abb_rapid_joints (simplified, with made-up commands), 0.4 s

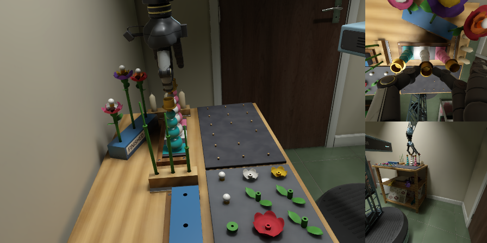R joints -44 67 69 78 115 -78 -44, 229 775 1002, 5 -2 -100, 94 -35 5, 25, tips 0 -25 175, 30 115 165, 0 24 177, -30 118 163. Torso joints 554. Base. Camera -502 951 1252, 86 -24 -46, -31 -94 -10
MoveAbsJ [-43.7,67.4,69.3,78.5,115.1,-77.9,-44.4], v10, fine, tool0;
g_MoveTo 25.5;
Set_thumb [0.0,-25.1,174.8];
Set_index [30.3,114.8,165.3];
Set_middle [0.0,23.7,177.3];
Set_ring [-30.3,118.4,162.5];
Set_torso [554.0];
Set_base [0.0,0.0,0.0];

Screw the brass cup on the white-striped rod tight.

MoveAbsJ [-46.1,64.1,63.0,76.4,122.7,-75.6,-6.0], v80, fine, tool0;
g_MoveTo 9.8;
Set_thumb [0.0,-17.1,172.9];
Set_index [30.3,109.6,169.3];
Set_middle [0.0,9.9,173.4];
Set_ring [-30.3,109.3,169.6];
